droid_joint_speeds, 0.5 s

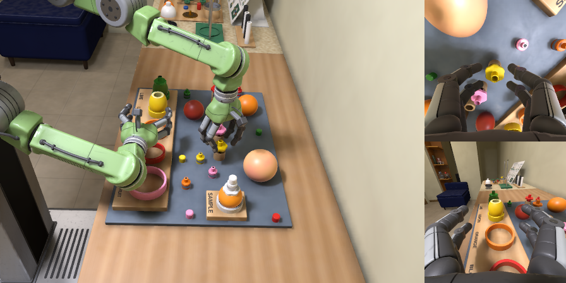R joints 12 -33 58 49 121 -116 22, 398 -13 980, 9 99 -11, 100 -9 0, 93, tips 19 -55 147, 18 55 147, -18 55 146, -18 -55 147. L joints -27 44 28 11 31 -100 87, 605 -68 937, 0 0 -100, -87 -50 0, 44, tips 19 29 147, 18 -31 147, -18 -31 147, -18 30 147. Torso joints 815. Base. Camera 519 -843 1604, 6 76 -65, 100 -3 6

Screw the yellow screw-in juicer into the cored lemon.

[0.00, 0.00, 0.00, 0.00, 0.00, 0.00, 0.00, 0.26, 0.000, 0.000, 0.000, 0.000, 0.000, 0.000, 0.000, 0.000, 0.000, 0.000, 0.000, 0.000, 0.00, 0.02, -0.06, 0.00, -0.02, 0.05, -0.02, 0.82, 0.000, -0.021, 0.000, 0.000, 0.020, 0.000, 0.000, 0.020, 0.000, 0.000, -0.020, 0.000, 0.000, 0.000, 0.000, 0.000]
